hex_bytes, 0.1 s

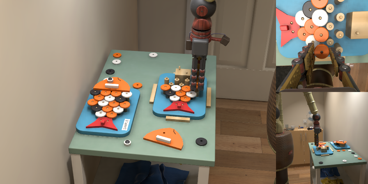R 195 813 1312, -1 100 0, 15 0 99, 34. Base. Camera 1669, -1 55 84, 100 2 0

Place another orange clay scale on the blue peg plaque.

8017FC828800800800C7E800800800
